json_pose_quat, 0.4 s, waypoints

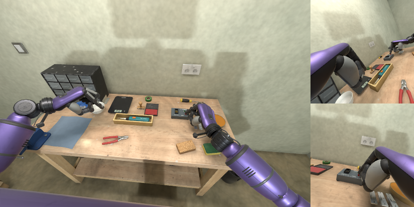R 818 -181 66, 60 44 -66, 78 -16 60, 0, tips 37 77 141, 30 83 218, 11 76 130, -18 70 116, -39 68 104. L 693 415 198, 32 -59 -74, -62 46 -63, 0, tips 36 -77 140, 30 -83 218, 11 -76 130, -18 -70 116, -39 -68 105. Camera 141 8 751, 74 7 -67, 9 -100 0
{"right": {"position": [0.818, -0.181, 0.066], "rotation": [0.062, 0.646, 0.644, 0.405], "gripper": 0.000, "thumb": [0.037, 0.077, 0.141], "index": [0.030, 0.083, 0.218], "middle": [0.011, 0.076, 0.130], "ring": [-0.018, 0.070, 0.116], "little": [-0.039, 0.068, 0.104]}, "left": {"position": [0.693, 0.415, 0.198], "rotation": [0.029, -0.377, 0.854, -0.357], "gripper": 0.000, "thumb": [0.036, -0.077, 0.140], "index": [0.030, -0.083, 0.218], "middle": [0.011, -0.076, 0.130], "ring": [-0.018, -0.070, 0.116], "little": [-0.039, -0.068, 0.105]}}

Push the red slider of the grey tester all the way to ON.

{"right": {"position": [0.801, -0.193, 0.122], "rotation": [0.061, 0.648, 0.644, 0.401], "index": [0.029, 0.085, 0.219], "ring": [-0.018, 0.070, 0.117], "little": [-0.039, 0.068, 0.105]}, "left": {"position": [0.694, 0.415, 0.198], "thumb": [0.036, -0.078, 0.140], "index": [0.030, -0.084, 0.218], "ring": [-0.018, -0.070, 0.117]}}
